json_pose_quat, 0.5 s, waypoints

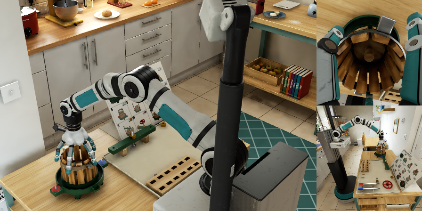R 723 106 150, 0 0 -100, -60 -80 0, 157, tips 0 -87 148, 102 -34 138, 50 69 148, -51 70 148, -104 -34 136. Base. Camera -493 864 1251, 60 -61 -52, -72 -70 0
{"arm": {"position": [0.723, 0.106, 0.150], "rotation": [0.002, -0.948, 0.318, -0.002], "gripper": 0.157, "thumb": [0.000, -0.087, 0.148], "index": [0.102, -0.034, 0.138], "middle": [0.050, 0.069, 0.148], "ring": [-0.051, 0.070, 0.148], "little": [-0.104, -0.034, 0.136]}, "base": [0.000, 0.000, 0.000]}

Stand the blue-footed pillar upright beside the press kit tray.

{"arm": {"position": [0.723, 0.106, 0.160], "rotation": [0.002, -0.948, 0.318, -0.003], "gripper": 0.155, "thumb": [0.000, -0.083, 0.147], "index": [0.113, -0.036, 0.130], "middle": [0.050, 0.069, 0.147], "ring": [-0.050, 0.069, 0.147], "little": [-0.112, -0.037, 0.129]}}
